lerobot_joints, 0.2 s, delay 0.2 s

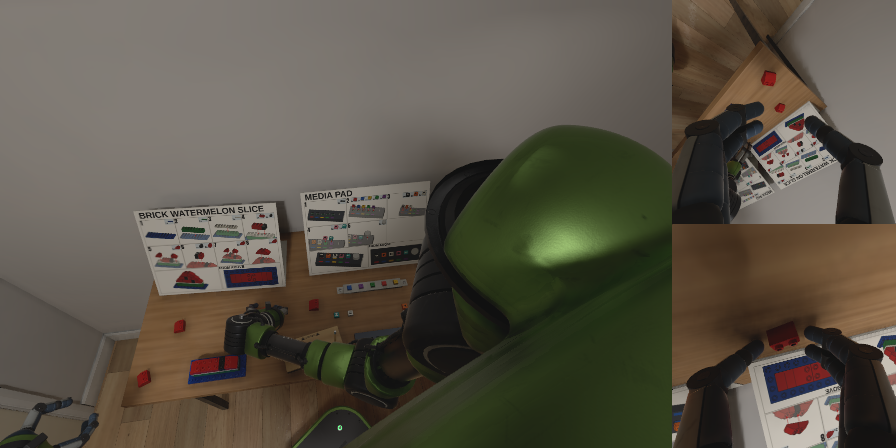R joints -28 3 74 -41 -92 -8, 515 -143 884, 60 -19 -78, 53 83 20, 44, tips 0 -31 146, 12 30 147, -12 31 147. L joints 32 -10 106 61 -50 143, 524 310 1045, 49 -42 -77, 87 19 45, 45, tips 0 32 145, 12 -30 147, -12 -31 147. Torso joints 816. Base. Camera 88 -50 1815, 45 -42 -79, -68 -74 0
{"right_j1.pos": -27.8, "right_j2.pos": 2.8, "right_j3.pos": 74.4, "right_j4.pos": -41.0, "right_j5.pos": -92.3, "right_j6.pos": -8.4, "right_grip.pos": 35, "right_thumb_x.pos": 0.0, "right_thumb_y.pos": -30.9, "right_thumb_z.pos": 145.6, "right_index_x.pos": 11.5, "right_index_y.pos": 30.1, "right_index_z.pos": 146.7, "right_middle_x.pos": -11.5, "right_middle_y.pos": 30.7, "right_middle_z.pos": 147.0, "left_j1.pos": 31.9, "left_j2.pos": -9.6, "left_j3.pos": 106.2, "left_j4.pos": 60.8, "left_j5.pos": -49.5, "left_j6.pos": 143.3, "left_grip.pos": 36, "left_thumb_x.pos": 0.0, "left_thumb_y.pos": 31.6, "left_thumb_z.pos": 145.3, "left_index_x.pos": 11.5, "left_index_y.pos": -30.0, "left_index_z.pos": 146.7, "left_middle_x.pos": -11.5, "left_middle_y.pos": -30.7, "left_middle_z.pos": 147.0, "t1.pos": 815.9, "forward.pos": 0.0, "left.pos": 0.0, "turn_left.pos": 0.0}

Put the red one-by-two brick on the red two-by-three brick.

{"right_j1.pos": -27.9, "right_j2.pos": 2.9, "right_j3.pos": 73.8, "right_j4.pos": -41.0, "right_j5.pos": -92.0, "right_j6.pos": -8.1, "right_grip.pos": 27, "right_thumb_x.pos": 0.0, "right_thumb_y.pos": -22.8, "right_thumb_z.pos": 145.5, "right_index_x.pos": 11.5, "right_index_y.pos": 21.1, "right_index_z.pos": 146.7, "right_middle_x.pos": -11.5, "right_middle_y.pos": 21.7, "right_middle_z.pos": 147.0, "left_j1.pos": 31.9, "left_j2.pos": -9.5, "left_j3.pos": 106.2, "left_j4.pos": 60.7, "left_j5.pos": -49.5, "left_j6.pos": 143.3, "left_grip.pos": 36, "left_thumb_x.pos": 0.0, "left_thumb_y.pos": 32.2, "left_thumb_z.pos": 145.4, "left_index_x.pos": 11.5, "left_index_y.pos": -30.0, "left_index_z.pos": 147.0, "left_middle_x.pos": -11.5, "left_middle_y.pos": -30.8, "left_middle_z.pos": 146.9, "t1.pos": 815.9, "forward.pos": 0.1, "left.pos": 0.0, "turn_left.pos": 0.0}
